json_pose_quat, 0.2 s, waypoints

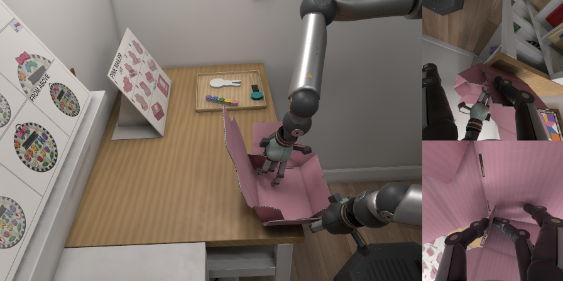R 565 -80 48, 30 -34 -89, 3 94 -35, 0, tips 0 -14 143, 23 62 146, 0 2 143, -23 21 147. L 461 202 84, 24 -56 -79, 90 43 -3, 90, tips 0 12 147, 23 -97 134, 0 -96 135, -23 -96 134. Base. Camera 700 901 890, 2 -80 -60, -100 1 -6
{"right": {"position": [0.565, -0.080, 0.048], "rotation": [0.151, -0.013, 0.973, -0.176], "gripper": 0.000, "thumb": [0.000, -0.014, 0.143], "index": [0.023, 0.062, 0.146], "middle": [0.000, 0.002, 0.143], "ring": [-0.023, 0.021, 0.147]}, "left": {"position": [0.461, 0.202, 0.084], "rotation": [0.265, 0.499, 0.804, -0.184], "gripper": 0.090, "thumb": [0.000, 0.012, 0.147], "index": [0.023, -0.097, 0.134], "middle": [0.000, -0.096, 0.135], "ring": [-0.023, -0.096, 0.134]}, "base": [0.000, 0.000, 0.000]}

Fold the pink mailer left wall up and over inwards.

{"right": {"position": [0.565, -0.087, 0.033], "rotation": [0.159, -0.008, 0.965, -0.208], "thumb": [0.000, 0.009, 0.129], "index": [0.023, 0.062, 0.148], "middle": [0.000, -0.021, 0.128]}, "left": {"position": [0.462, 0.189, 0.087], "rotation": [0.360, 0.590, 0.722, -0.038], "gripper": 0.089, "thumb": [0.000, 0.011, 0.145], "middle": [0.000, -0.096, 0.134], "ring": [-0.023, -0.096, 0.135]}}
